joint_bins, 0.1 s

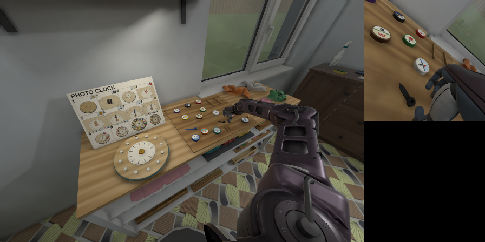R joints 85 74 -115 56 109 -26 -4, 495 -585 36, 3 -1 -100, 95 -32 3, 21, tips 14 16 91, 13 63 92, 6 37 62, -8 33 55, -18 33 50. Torso joints 608. Base. Camera 123 -45 555, 64 -37 -67, -50 -87 0

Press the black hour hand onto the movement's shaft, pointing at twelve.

122 125 129 126 131 133 127 56 129 131 128 128 125 128 128 128 128 128 128 128 128 128 128 128 128 128 128
